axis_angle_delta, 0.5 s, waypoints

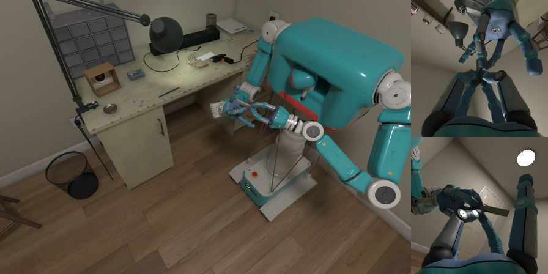R 406 -42 977, 0 77 63, 100 2 -4, 0, tips 0 -3 121, 83 0 119, 0 4 122, -76 0 122. L 398 -14 994, 49 -87 10, -4 -13 -99, 3, tips 0 8 122, 5 0 122, 0 -9 123, -5 0 123. Camera 881 372 1540, -37 -52 -77, -82 57 1

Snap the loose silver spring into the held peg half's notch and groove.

right position: -0.5 0.0 0.2; rotation: -0.14 -0.05 -0.99 28.3; thumb: 0.0 0.7 -0.4; index: 0.2 0.0 -0.1; middle: 0.0 -1.4 -0.9; ring: -0.2 0.0 -0.1
left position: 0.0 0.0 -0.1; rotation: 0.59 0.40 0.71 0.2; gripper: 0.0; thumb: -0.2 -2.8 -2.3; index: -3.6 -0.3 -3.8; middle: -0.3 4.1 -4.5; ring: 4.0 -0.3 -4.6
